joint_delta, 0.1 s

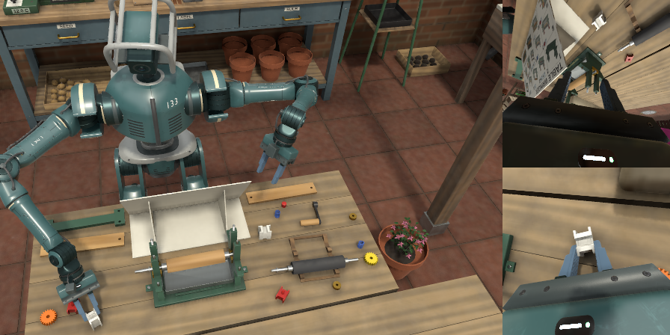R joints 87 50 -120 86 -112 24 33, 591 -278 38, 55 21 -81, 36 -93 0, 29. L joints 108 85 -86 116 -67 87 -25, 384 321 314, 20 -37 -91, 87 50 -1, 54. Torso joints 411. Base. Camera 1301 -16 1372, -66 20 -73, 24 97 5

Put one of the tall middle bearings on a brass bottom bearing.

R521511506523509524496471 L500501500501500500500500 B500500500
